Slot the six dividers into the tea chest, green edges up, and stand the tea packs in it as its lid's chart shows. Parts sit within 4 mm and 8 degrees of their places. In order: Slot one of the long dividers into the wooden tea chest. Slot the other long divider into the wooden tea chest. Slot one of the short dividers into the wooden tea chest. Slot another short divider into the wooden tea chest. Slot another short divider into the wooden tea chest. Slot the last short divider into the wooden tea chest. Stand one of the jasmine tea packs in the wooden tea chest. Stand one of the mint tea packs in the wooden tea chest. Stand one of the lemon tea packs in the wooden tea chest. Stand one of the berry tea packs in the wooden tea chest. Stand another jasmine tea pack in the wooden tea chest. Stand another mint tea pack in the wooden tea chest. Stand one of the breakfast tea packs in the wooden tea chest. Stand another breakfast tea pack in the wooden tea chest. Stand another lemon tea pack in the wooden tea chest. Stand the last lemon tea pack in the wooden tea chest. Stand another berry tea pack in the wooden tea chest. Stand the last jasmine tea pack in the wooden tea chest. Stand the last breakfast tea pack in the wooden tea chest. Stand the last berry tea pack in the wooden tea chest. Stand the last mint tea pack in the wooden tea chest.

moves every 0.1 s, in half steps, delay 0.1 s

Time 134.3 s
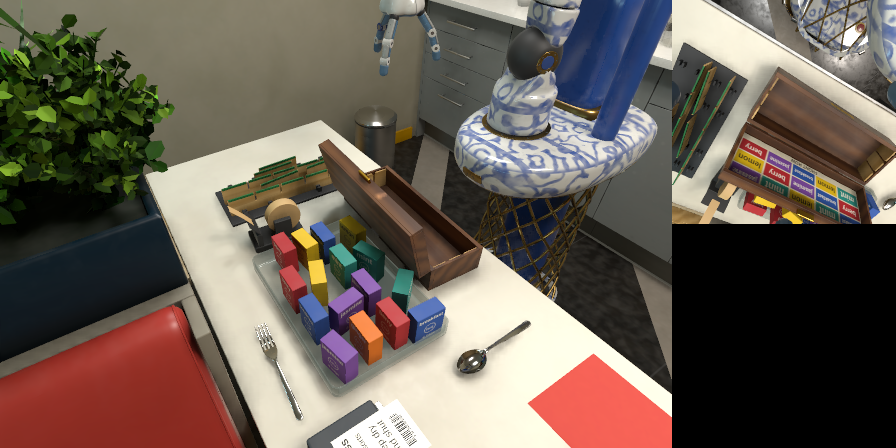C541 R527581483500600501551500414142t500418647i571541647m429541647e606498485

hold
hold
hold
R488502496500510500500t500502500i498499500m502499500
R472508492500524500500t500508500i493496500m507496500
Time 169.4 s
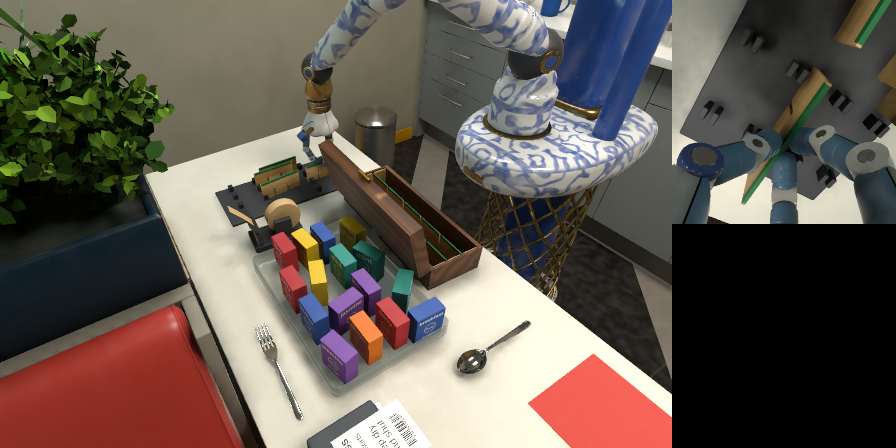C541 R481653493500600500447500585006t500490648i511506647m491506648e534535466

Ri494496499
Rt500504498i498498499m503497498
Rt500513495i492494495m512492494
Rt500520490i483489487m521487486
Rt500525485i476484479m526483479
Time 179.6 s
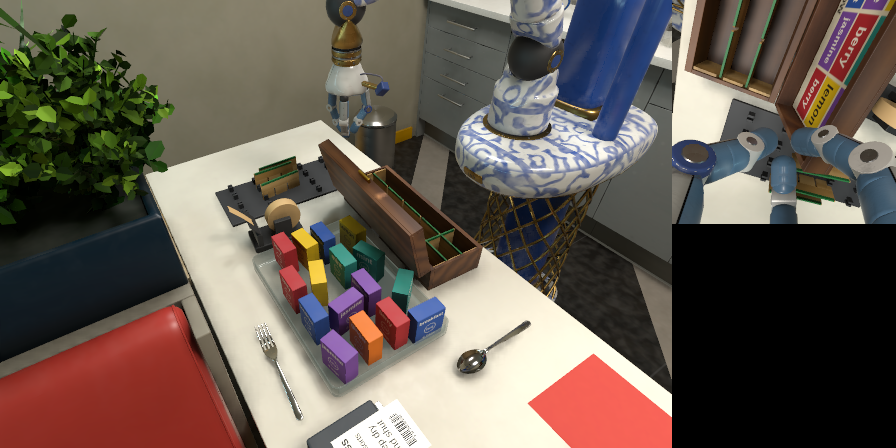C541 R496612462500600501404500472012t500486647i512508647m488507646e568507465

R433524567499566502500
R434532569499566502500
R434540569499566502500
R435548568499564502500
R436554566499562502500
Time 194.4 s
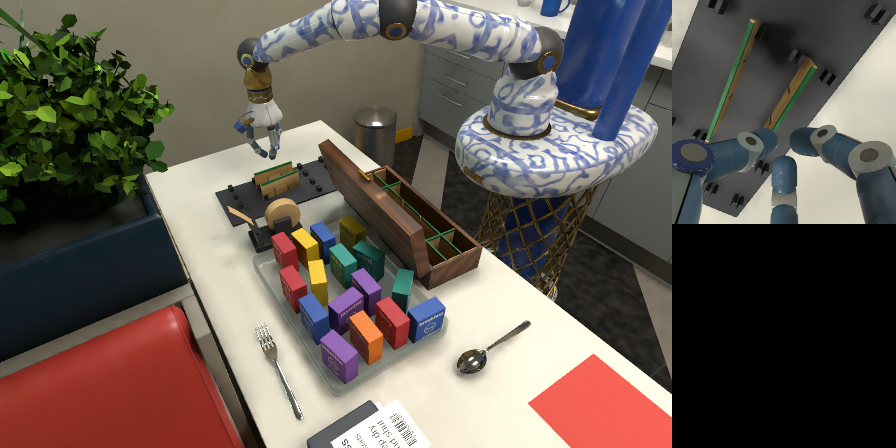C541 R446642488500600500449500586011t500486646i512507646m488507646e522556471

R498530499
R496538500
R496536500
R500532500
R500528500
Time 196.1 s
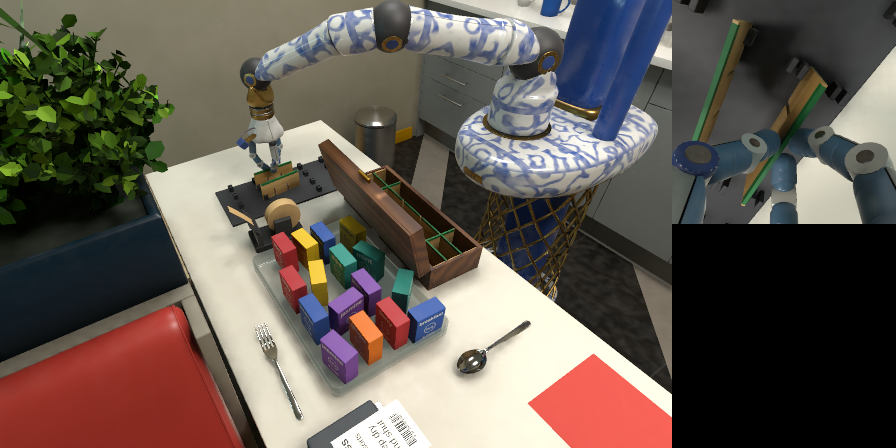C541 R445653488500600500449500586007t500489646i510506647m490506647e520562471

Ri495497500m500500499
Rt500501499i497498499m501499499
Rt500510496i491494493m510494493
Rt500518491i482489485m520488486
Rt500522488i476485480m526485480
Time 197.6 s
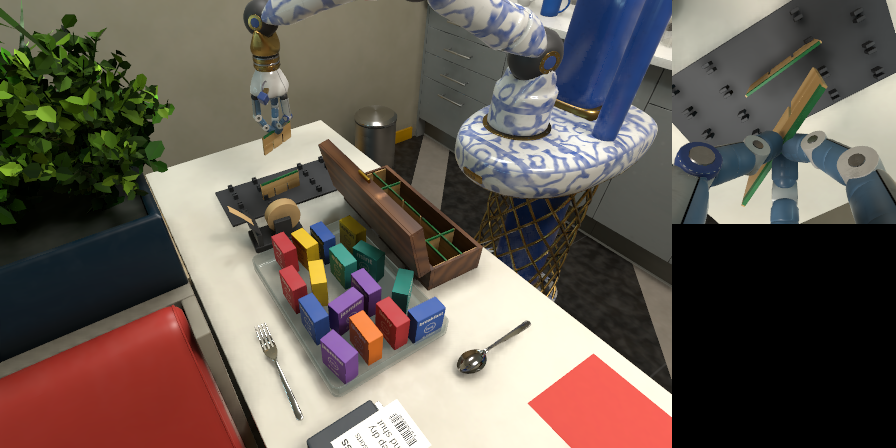C541 R454619482498600499411498546000t500491646i505504645m495504645e531538468

R557420460503430499500
R567436454502430501500
R577452448500430500500
R587468442500430500500
R592484437503432499500
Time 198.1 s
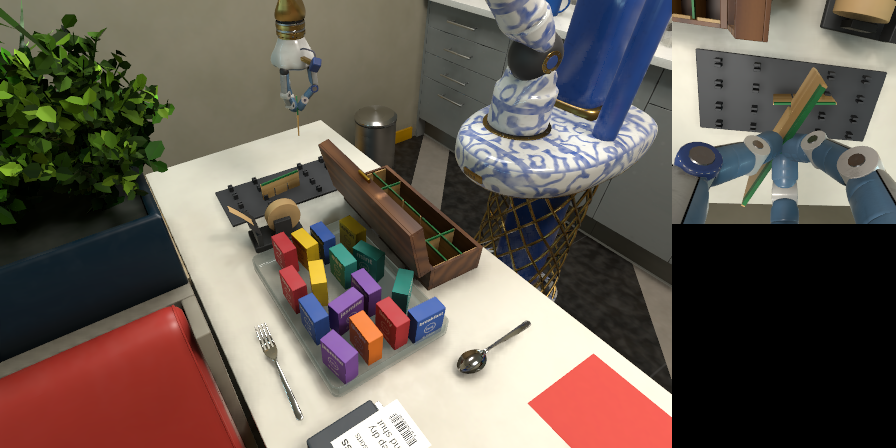C541 R471602471496600498401496484000t500491646i505504645m495504645e549519466

R595494435503434499500
R595498435502436501500
R597500436502436501500
R597500436502436501500
R594502437503434499500
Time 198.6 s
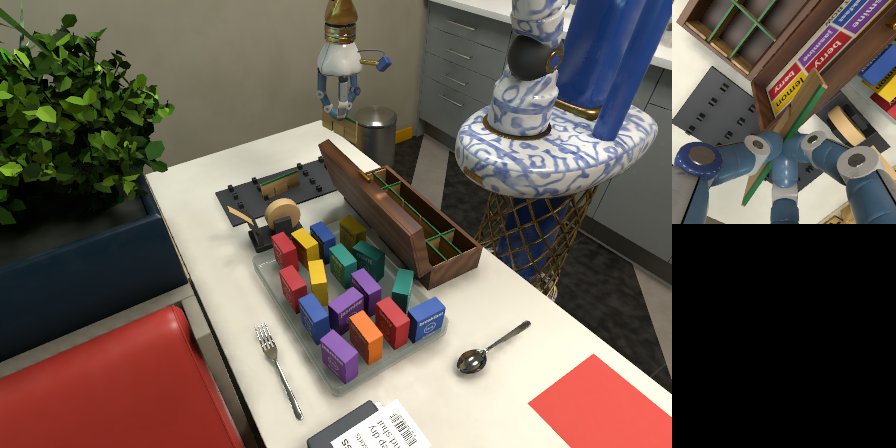C541 R496600454495600498427495431000t500491646i505504645m495504645e570506468

R592510437503434499500
R589522438502432501500
R584538443502430501500
R577554448504430502500
R567570454504432502500
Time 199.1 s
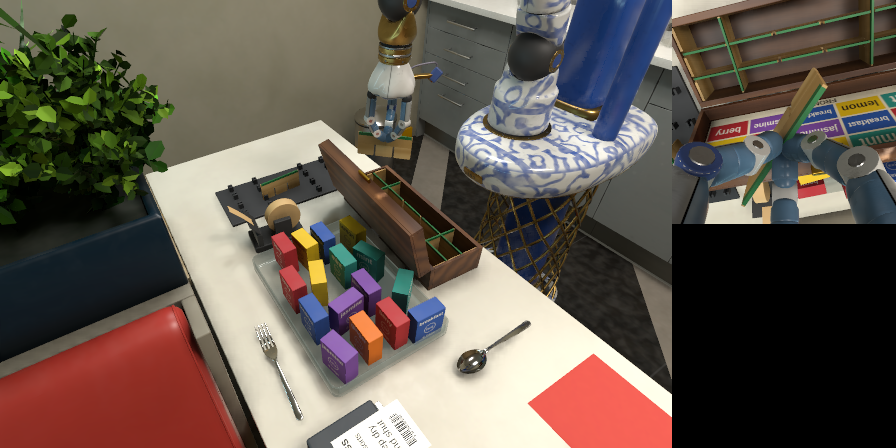C541 R519607438495600498482497402000t500491646i505504645m495504645e583501471

R556584462502434501500
R549590467501436503500
R542592472501440503500
R532580478501454503500
R517560489502474501500
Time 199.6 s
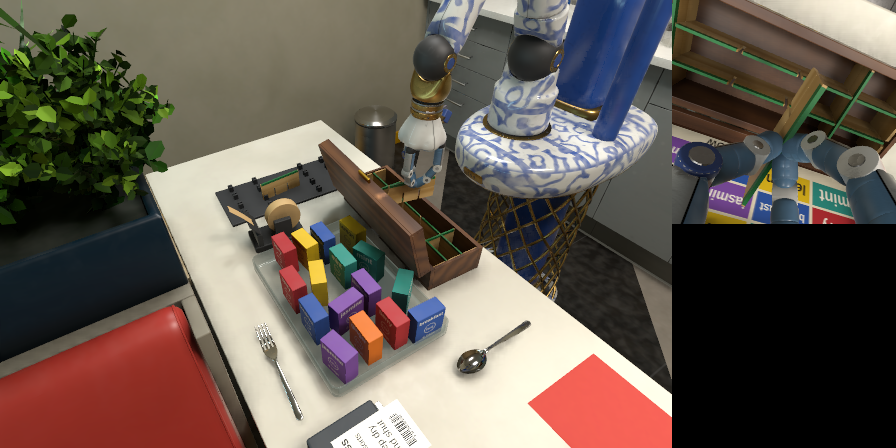C541 R533629428495600497539500408000t500491646i505504645m495504645e579504463

R506536497500488500500
R503514499
hold
hold
hold
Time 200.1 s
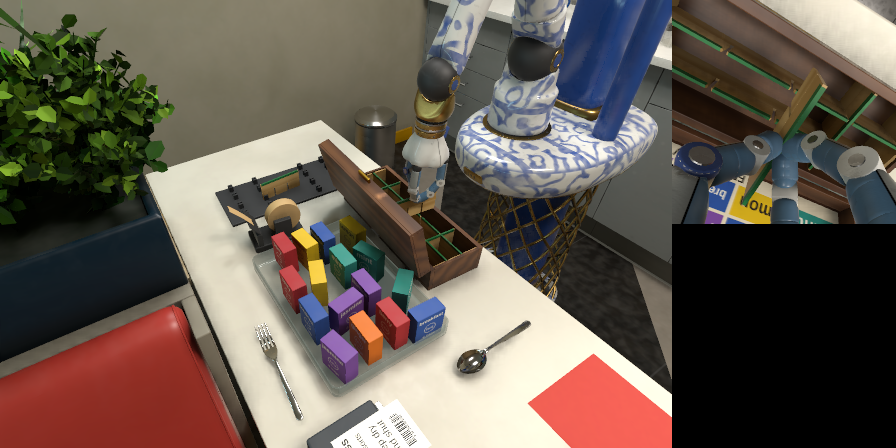C541 R534636427495600497547500412000t500491646i505504645m495504645e574507459

R500500500
R502504501501502503500
R504506505503502504500
R506506505503502504500
R504506505503502504500
R504508502501500503500
R502510501
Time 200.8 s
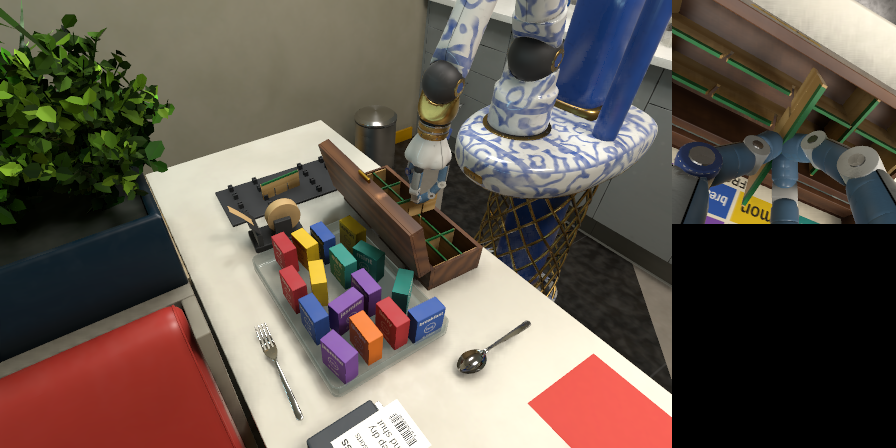C541 R535637428492600498545502411000t500491646i505504645m495504645e575507458

R500510500
R500508500
R502506501
R504506502
R502506501
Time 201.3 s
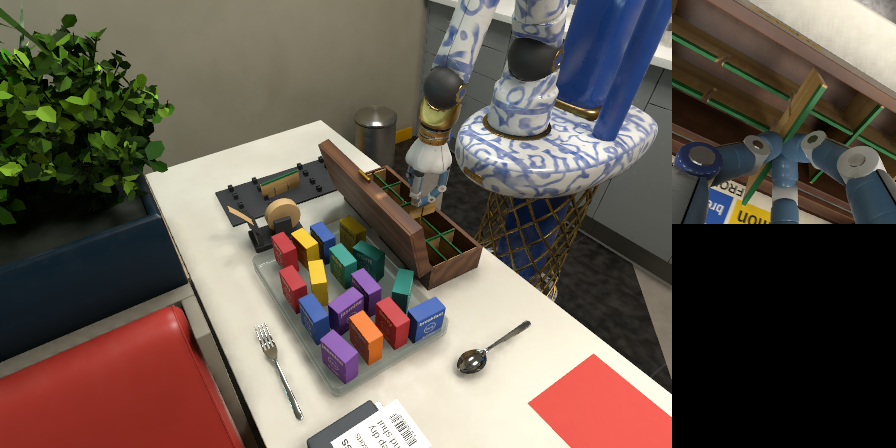C541 R535640428491600498546503411000t500491646i505504645m495504645e574508456

R500508500
R498510499502500496500
R496510498505500491500
R495510497505500491500e483512484
R495510497504500493500
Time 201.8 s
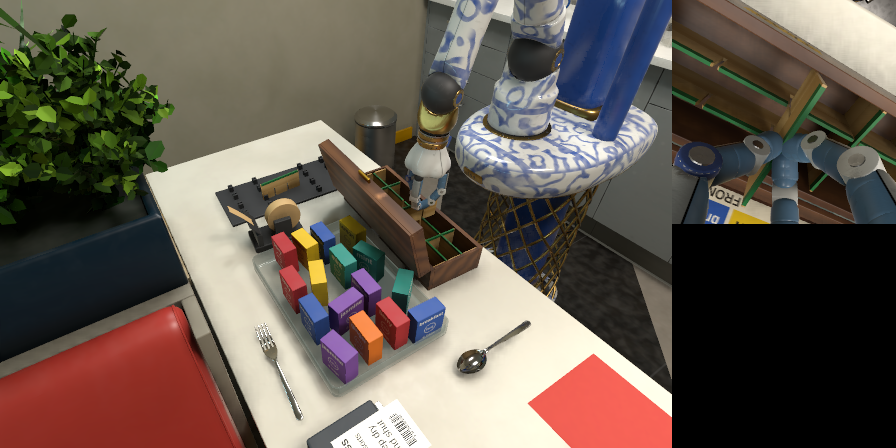C541 R535642428494600500546503411000t500491646i505504645m495504645e571509455

R498508499
R497508501501500498500
R499510502
R500510500
R500510500
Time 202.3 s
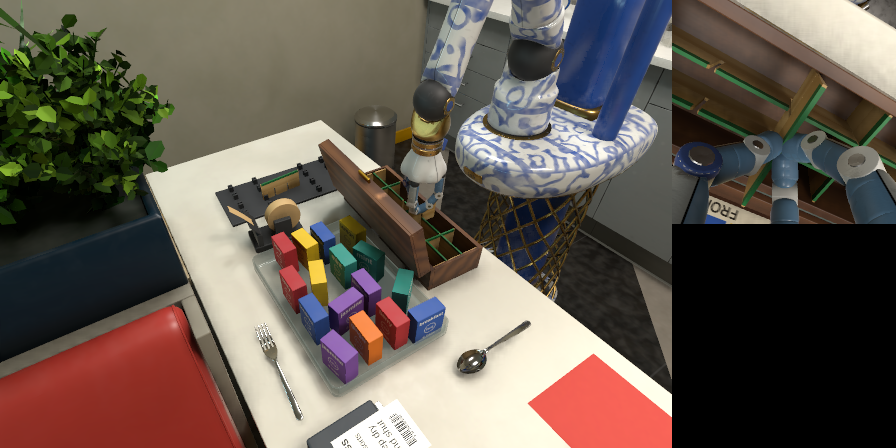C541 R535645428498600502546503411000t500491646i505504645m495504645e568511452

R500510500
R500510500
R500508500
R500508500
R502510501
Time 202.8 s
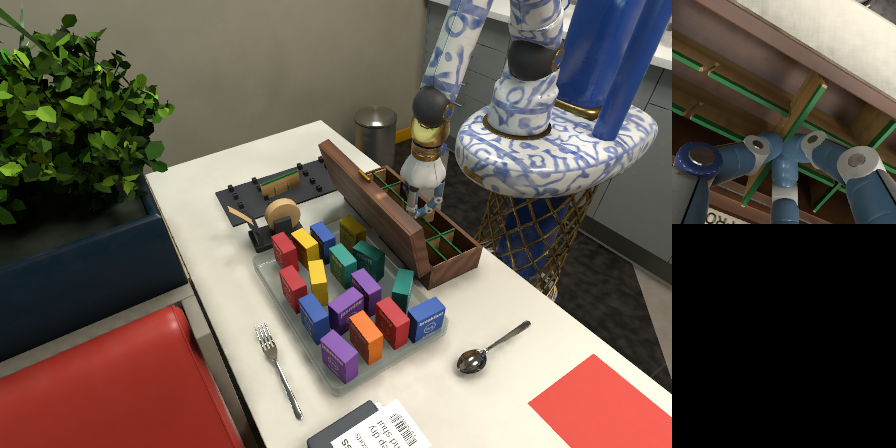C541 R535647428498600502546503411000t500491646i505504645m495504645e566513450

R500510500
R500510500
R500510500
R500510500
R500510500
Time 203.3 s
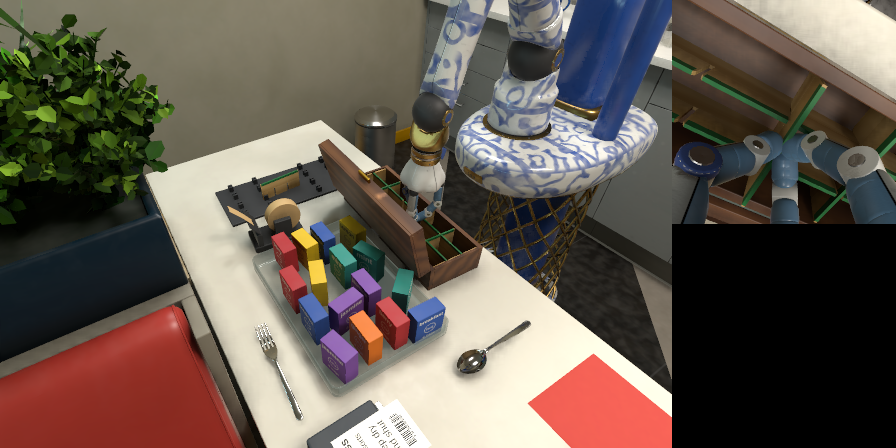C541 R535650428498600502546503411000t500491646i505504645m495504645e565514449

R499508502
R499504502
R500502500
hold
hold
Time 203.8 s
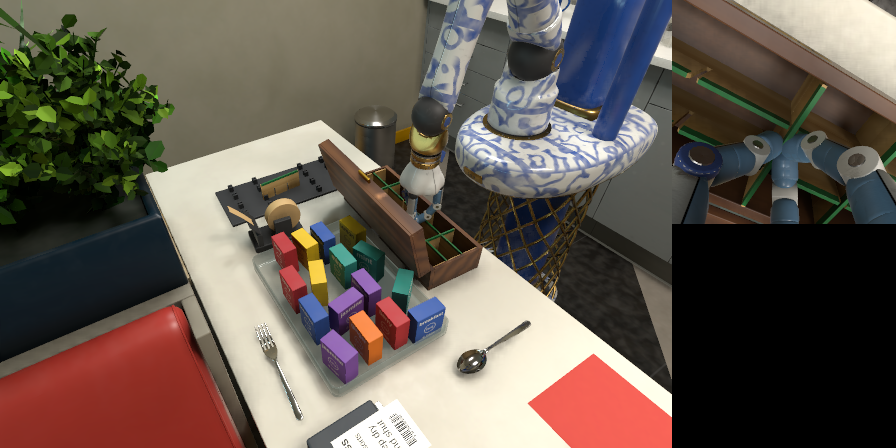C541 R535652428498600502546503411000t500491646i505504645m495504645e564515448

R500498500t500516491i481488486m519488486
Rt500506497i492495495m508495495
R500498500t500499500i501500500m499500500
R500498500t500499500i501500500m499500500
R502494501t500499499i501501499m499501499
R502488501t500499499i502501499m499501499
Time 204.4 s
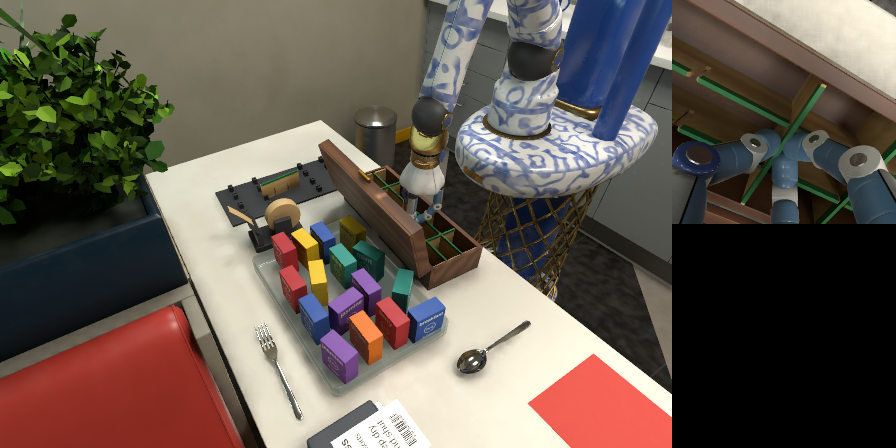C541 R535652428498600502546503411003t500488647i506505646m493505646e564515448

R499476502t500499499
R496462503500504500500
R488442505500520500500
R480424512500540500500i502501501m498501501
R470412518498556499500t500500501i503501501m497501501
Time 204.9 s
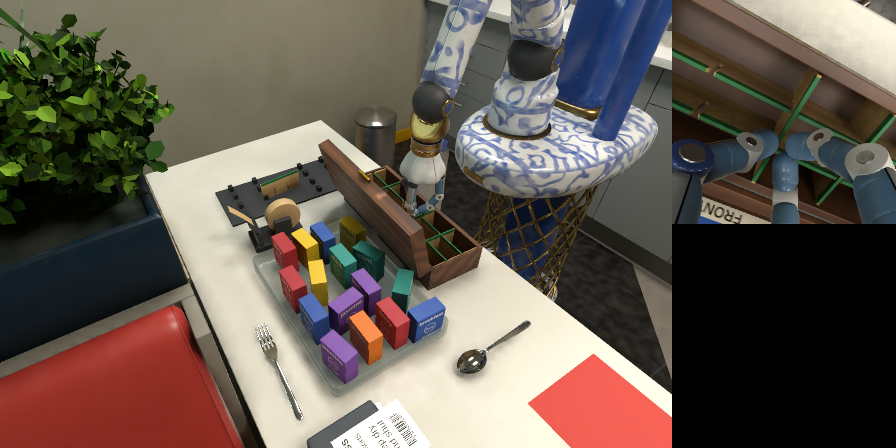C541 R534643428498600502540503408006t500487645i508506645m492506645e569511453

R462408521497566501500i503501501
R455412526498570499500m498501501
R449422528500570500500i502501501m498500501
R440436532500570500500t500499500
R433448537500570500500
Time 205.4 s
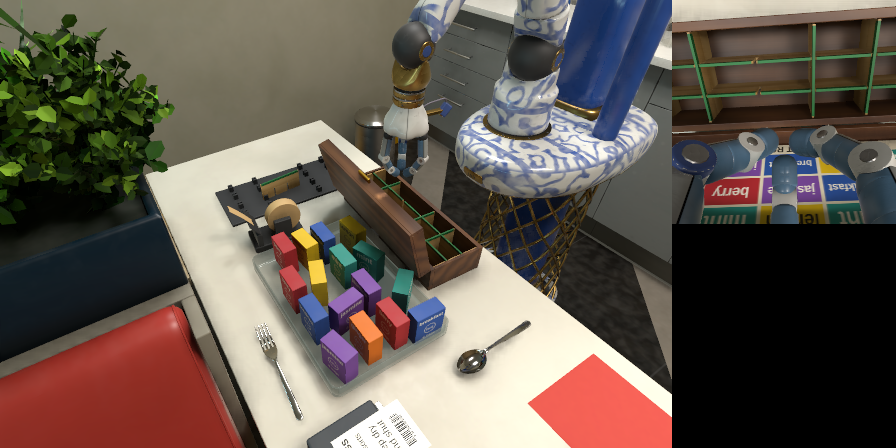C541 R524620434498600501483501401010t500487646i511507646m489507646e578504463

R425462544500570500500
R419474546500570500500
R411486548499570502500
R408494551499568502500
R406498554499568502500
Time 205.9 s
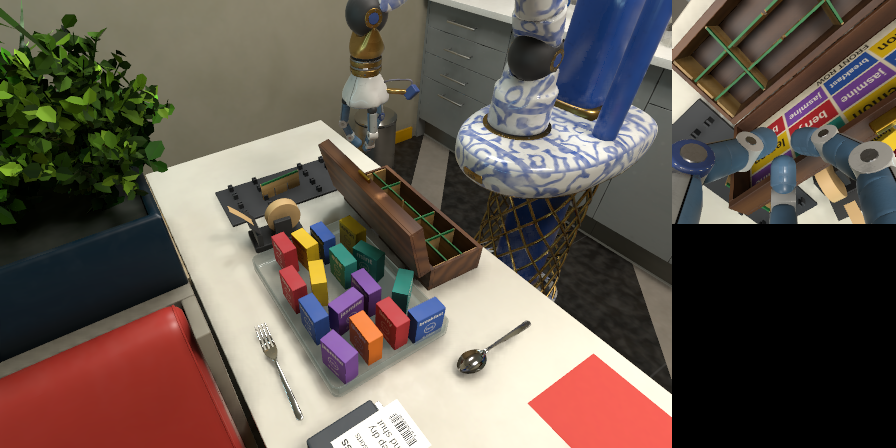C541 R503611446499600501427500431012t500486646i512507647m488506647e571506463

R406500554499568502500e438538481
R406502554499570502500
R410506552499570502500
R413516549499568502500
R419528548499568502500
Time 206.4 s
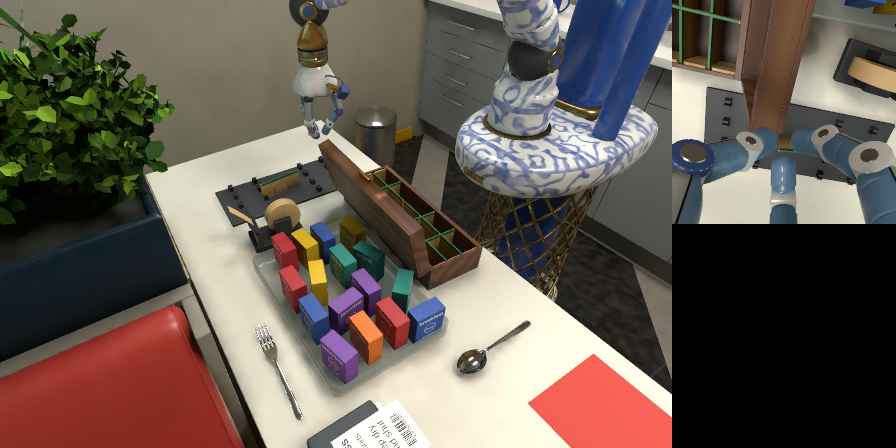C541 R479611460500600501401500489012t500486646i512507647m488506647e554517459

R426540542499570502500
R432552539499568502500
R438564535499568502500
R446576530499568502500
R453582525499566502500
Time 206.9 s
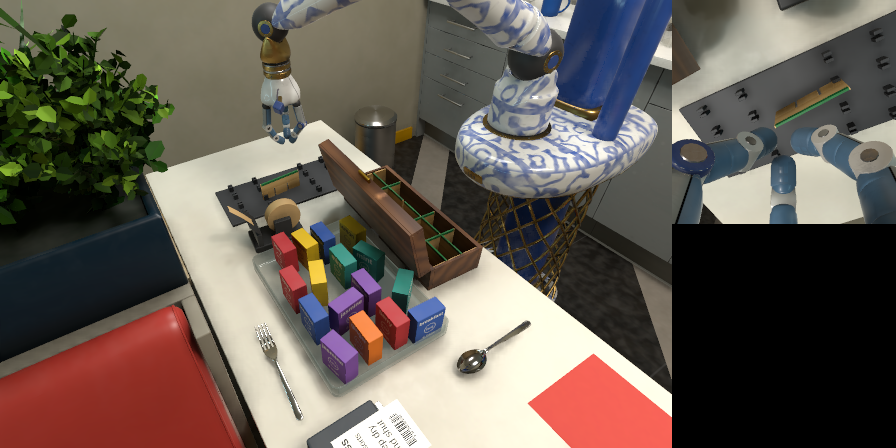C541 R460623471501600500413501550012t500486646i512507647m488506647e536535459

R462582521499560502500
R475568514501542503500
R486548509500522504500
R496524503
R500508500499502502500
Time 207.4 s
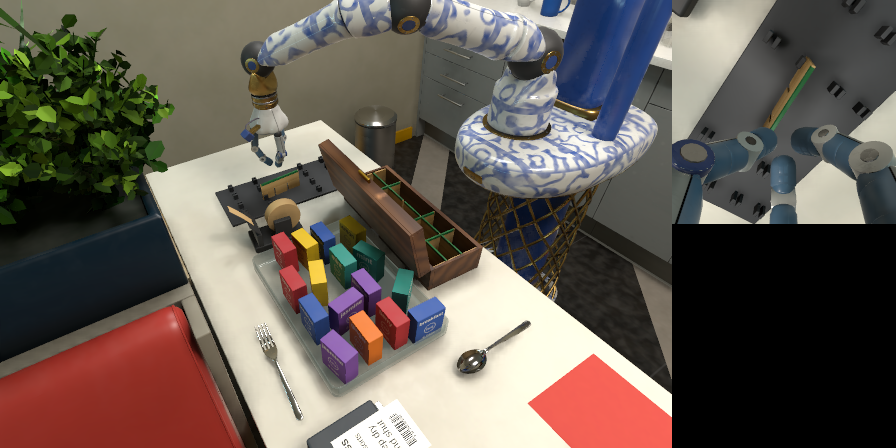C541 R451641476501600500443500582012t500486646i512507647m488506647e526551461

hold
hold
R503510499498500499500t500497500i503501500m497502500
R504522497496500498500t500494500i505503500m495504500
R504530497496502498500m495503500
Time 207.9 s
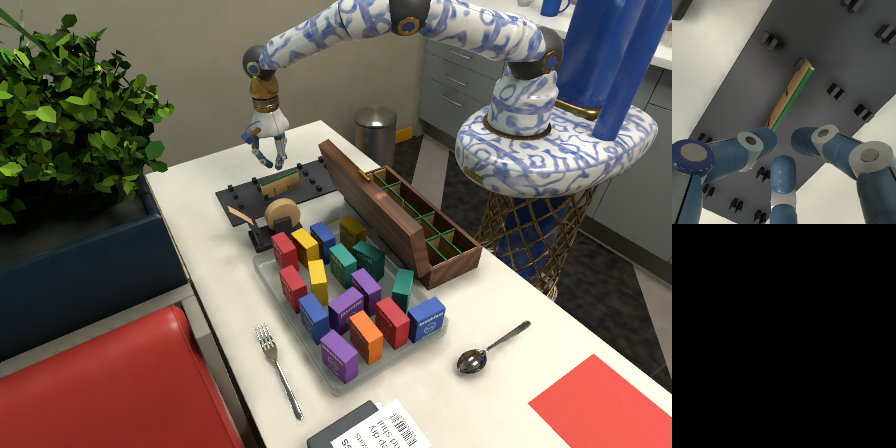C541 R451643476500600499444501583013t500485646i512507647m488507647e526552461

R504530497496502498500
R503526499
R500522500
R500520500
R502520501
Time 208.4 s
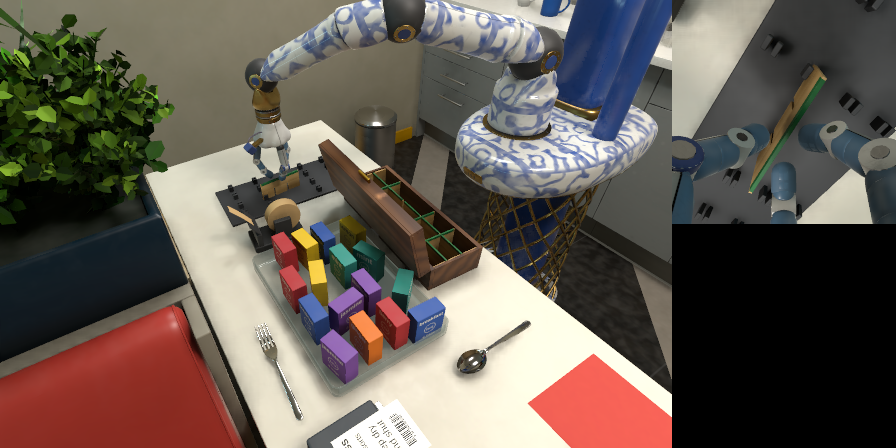C541 R452650475502600497445503583024t500480646i517510647m483510647e524555462

hold
R500504500
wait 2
Rt500502500i497498500m503499500
Rt500505500i495497500m505498500
hold
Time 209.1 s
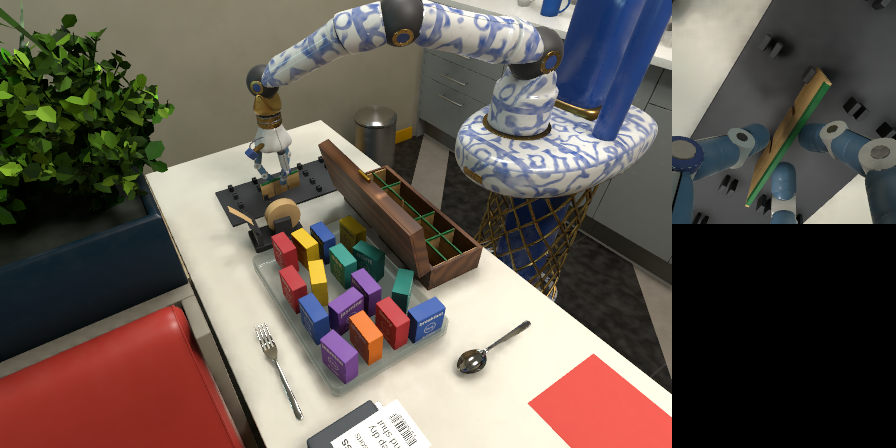C541 R452653475502600497445503583023t500480646i517510647m483510647e524557462

Rt500505500i495497500m505497500
Rt500505500i495497500m504497500
Rt500505500i495497500m505497500
Rt500505500i495497499m505497499
Rt500501500i494496499m505497500
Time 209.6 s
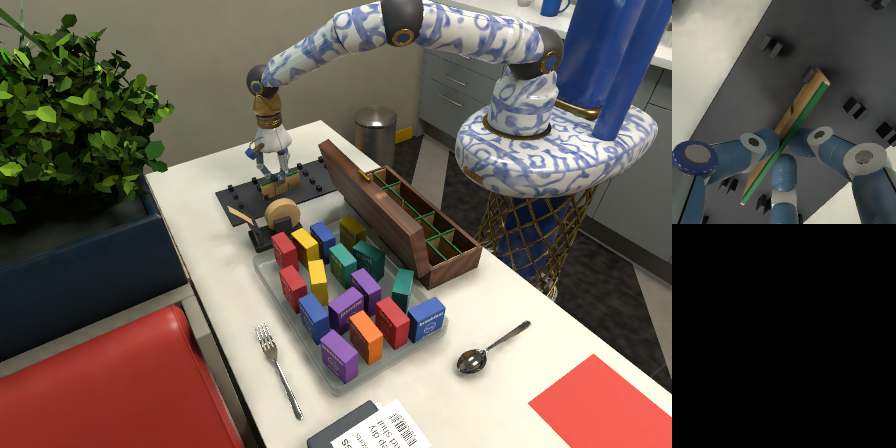C541 R452653475502600497445503583007t500488647i509506647m490506647e524557462

Rt500501499i498498499m502499499
Rt500509495i489493493m510493493
Rt500518490i481488485m519488485
Rt500522487i476485480m524485480
Ri476485480m523486481
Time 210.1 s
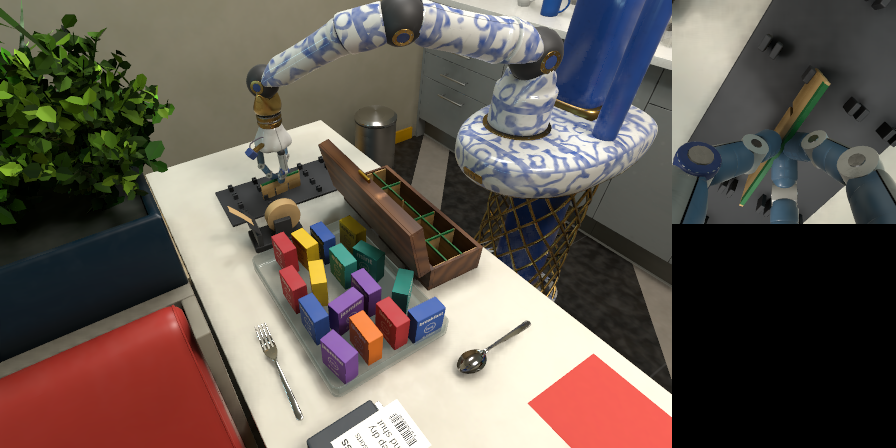C541 R452653475502600497445503583000t500490646i506504646m494504646e524557462

R501498498500506500500
R502496496500510500500
R502494496500508500500
R501494498
R500494500
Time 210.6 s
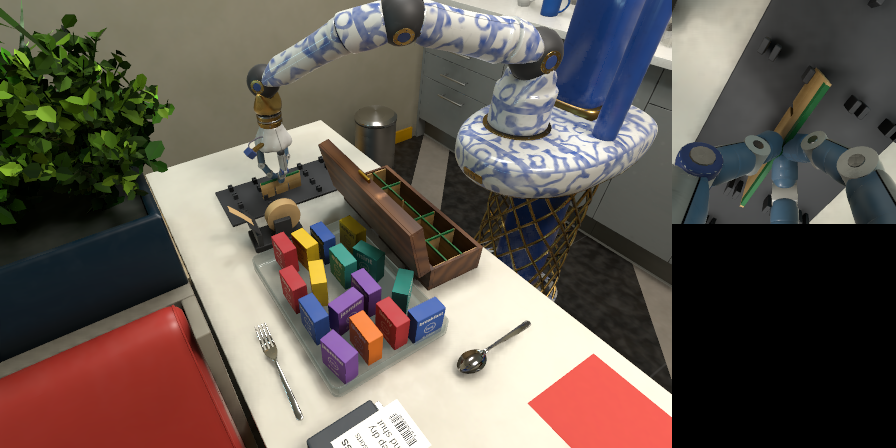C541 R452652475502600497449503586000t500491646i505504646m494504645e524556462

R500492500
R500492500
R502492501
hold
hold
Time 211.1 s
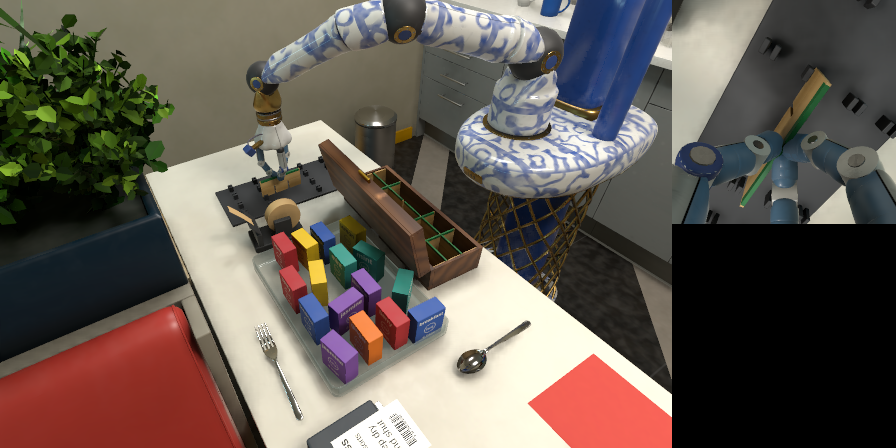C541 R452651475502600497449503586000t500491646i505504646m494504645e525555462

hold
R500482500e503496495
R501464498500496500500e508484493
R509442496500480500500
R516426495499462502500
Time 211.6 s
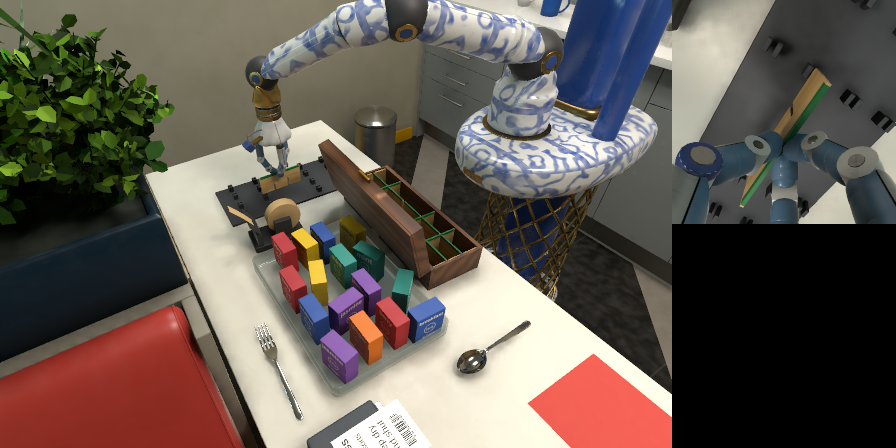C541 R452647475502600497448503586000t500491646i505504646m494504645e525553461

R523414492501446503500
R523406490501436503500
R526402489501434503500
R528404490502434501500
R535414485502434501500
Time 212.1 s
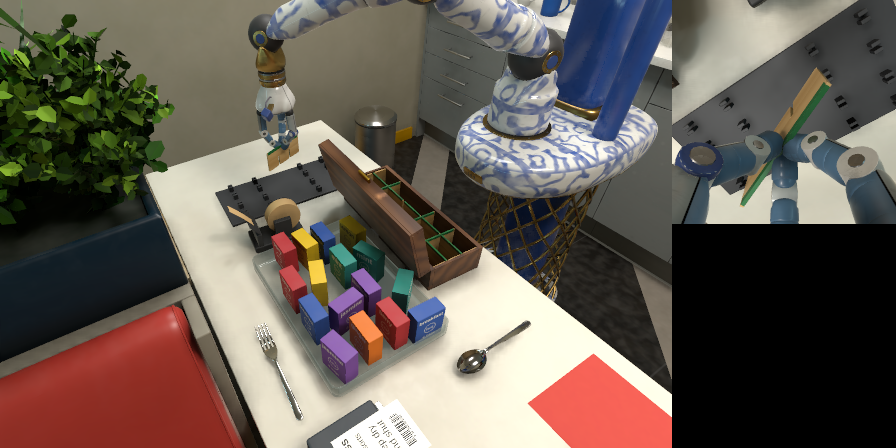C541 R458624472500600497414501552000t500491646i505504646m494504645e534536461

R542424481502434501500
R550436479502432501500
R558446476502432501500
R567460472502434501500
R574470467504434502500
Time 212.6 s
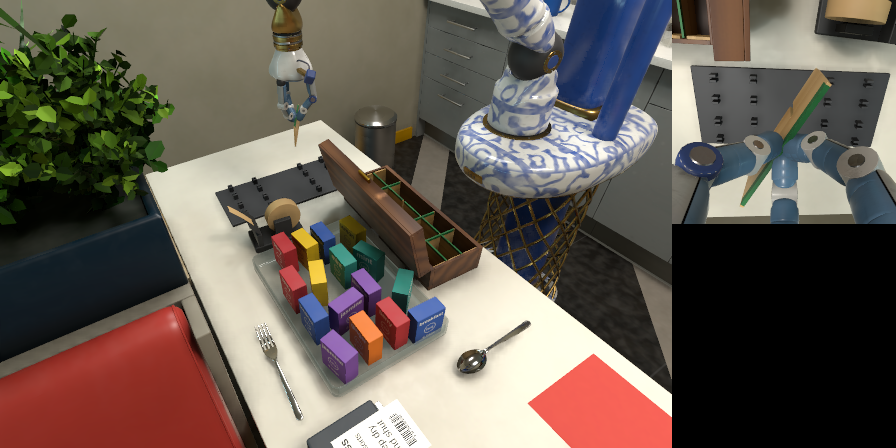C541 R469605467498600498400498493000t500491646i505504646m494504645e549520463

R582482464504434502500
R590492462502434501500
R593498461503434499500
R593500461504432500500
R588508461504434500500
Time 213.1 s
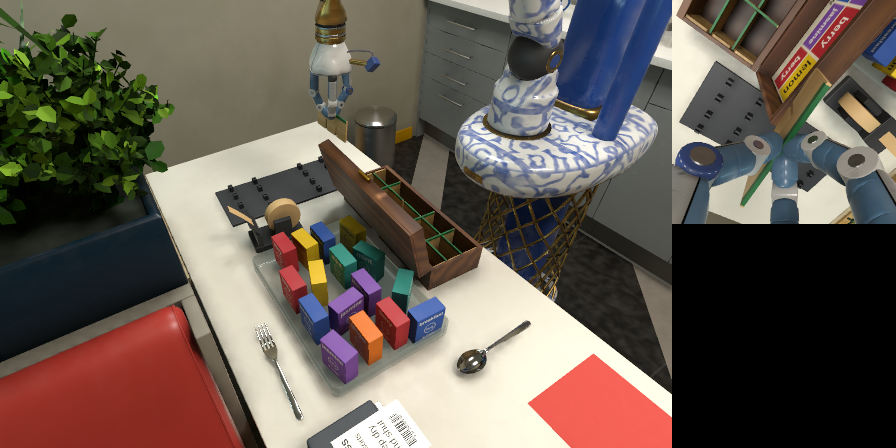C541 R491601458496600499422497437000t500491646i505504646m494504645e568507467

R585516463504434500500
R576528468504434500500
R569538471503434499500
R561550473503434499500
R554560474504434500500
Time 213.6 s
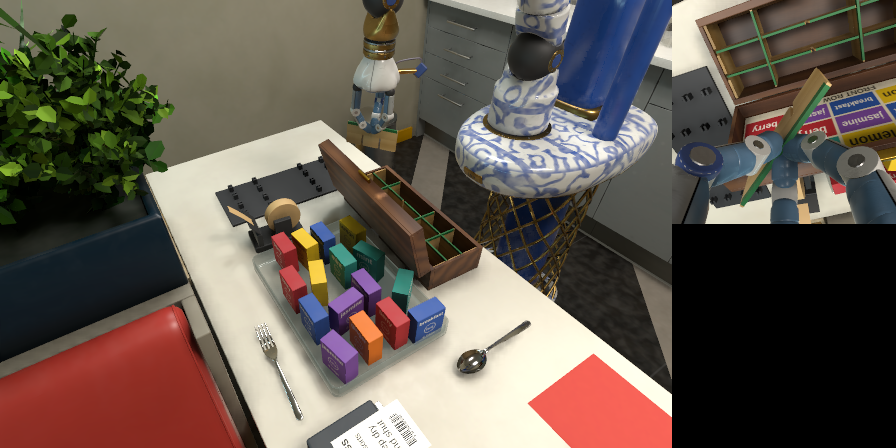C541 R512607449495600500473499404000t500491646i505504646m494504645e581502471

R547574479504434500500
R541582483504436500500
R534582486504440502500
R529578488504446502500
R519562494502464501500e468518470
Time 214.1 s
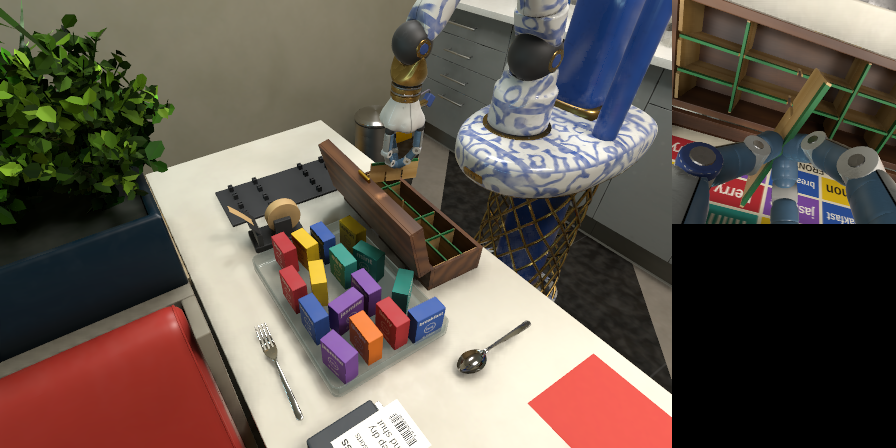C541 R524626443494600501532503405000t500491646i505504646m494504645e577503466

R508544497500482500500
R503522499
hold
hold
hold
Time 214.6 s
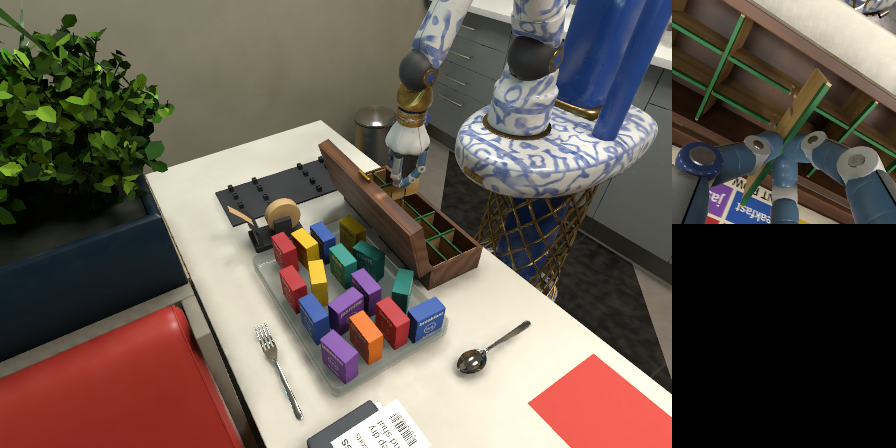C541 R527637442494600501548504412000t500491646i505504646m494504645e572506462

R500502500
R499504502
R498504504
R498504504
R499506502
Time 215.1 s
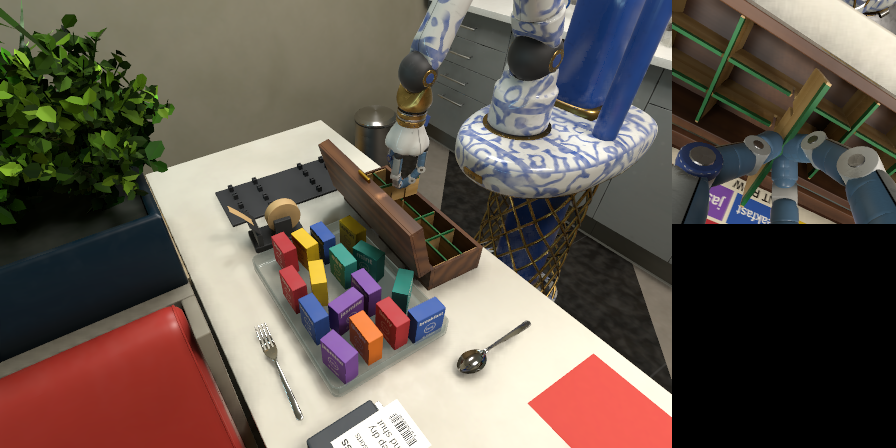C541 R527637443494600501548504412000t500491646i505504646m494504645e571507462

R500508500
R502510501
R502510501
R502508501
R502504501
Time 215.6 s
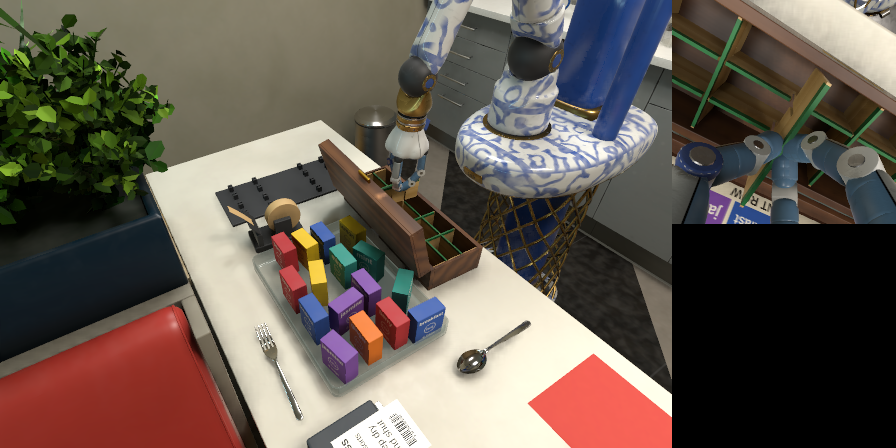C541 R527640443494600501548504412000t500491646i505504646m494504645e570508461

R501504503
R501508503
R500510500501500498500
R496510498503500495500
R495510497505500491500
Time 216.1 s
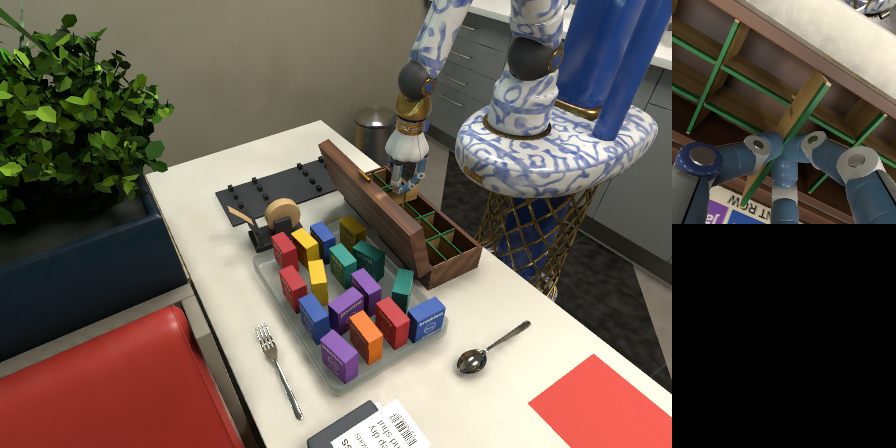C541 R527642443494600501548504412000t500491646i505504646m494504645e568508460

R495510497505498491500
R496510498503498495500
R498510499501500498500
R500510500
R500510500
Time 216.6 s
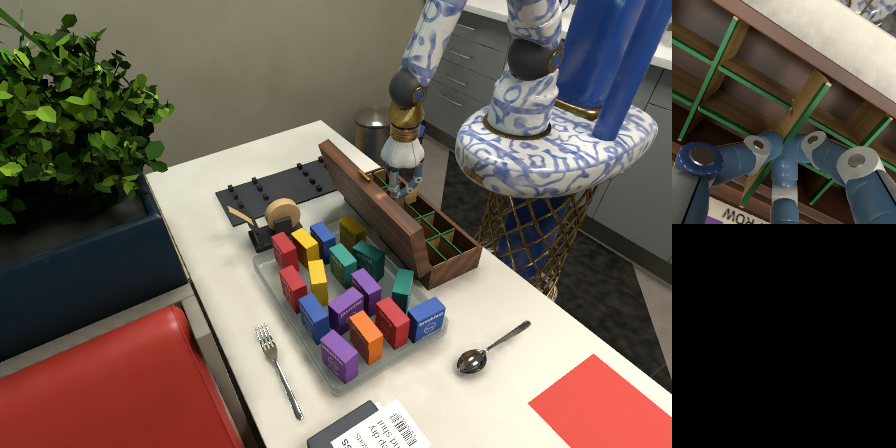C541 R526645443500600504549504413000t500491646i505504646m494504645e564511458

R500510500
R500510500
R500510500
R502510501
R500510500
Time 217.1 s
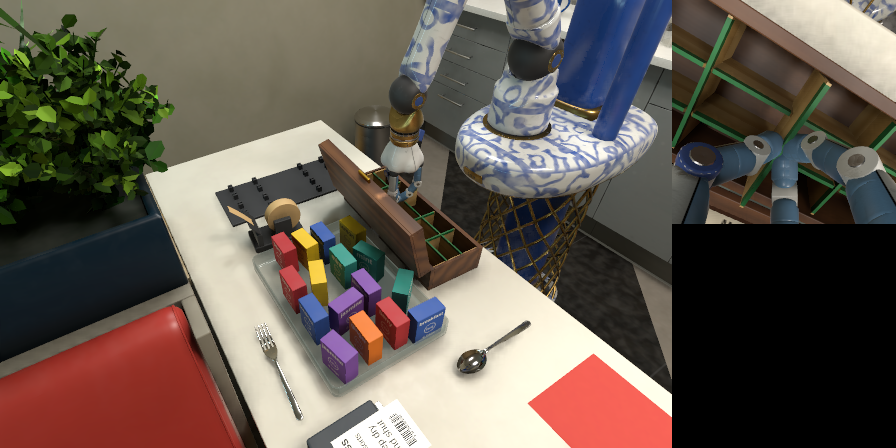C541 R526647443500600504549504413000t500491646i505504646m494504645e562513456

R500510500
R500510500
R500510500
R500510500
R500510500
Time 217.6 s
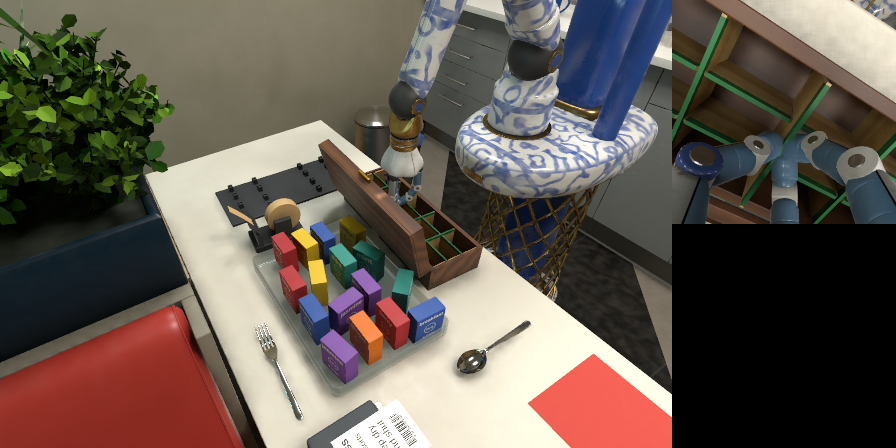C541 R526650443500600504549504413000t500491646i505504646m494504645e560514455

R500510500
R500510500
R500508500
hold
hold
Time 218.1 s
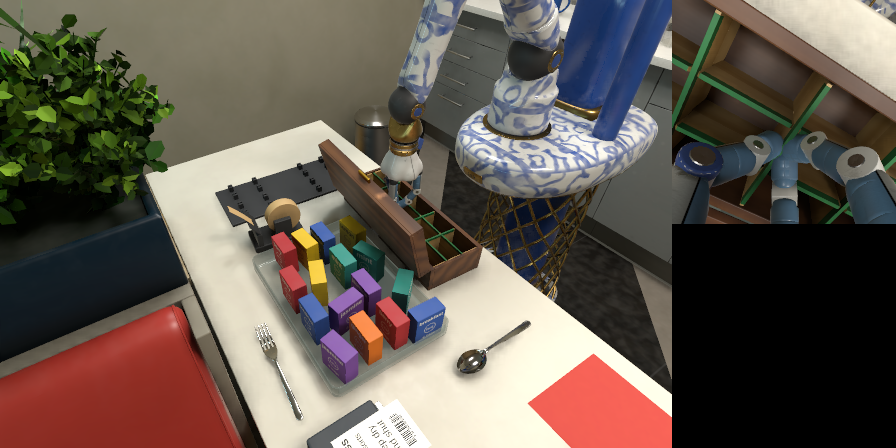C541 R526653443500600504549503413000t500491646i505504646m494504645e558516454

hold
Rt500516491i481488485m519489486
Rt500506497i492495495m508495495
R502500501t500499500i501500500m499500500
Rt500499500i501501500m499501500
R502496501t500499500i502501500m499501500
R502492501t500499499i503501500m498501500
